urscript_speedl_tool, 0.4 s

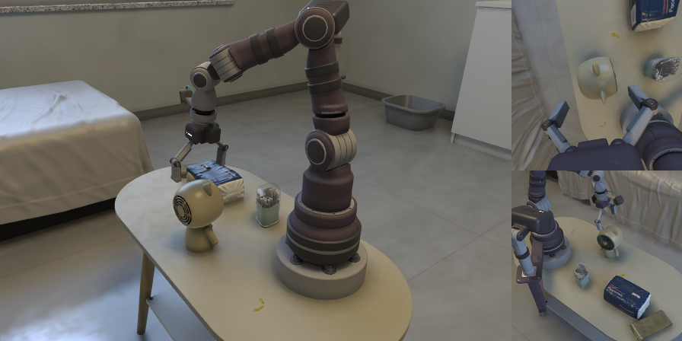R -104 343 722, -12 98 13, 71 0 70, 92. Camera 515, 0 42 91, 100 -1 0

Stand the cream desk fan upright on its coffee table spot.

speedl(in_tool([-0.001, 0.000, -0.030, 0.00, 0.00, 0.00]), a=5)
rq_move(0)
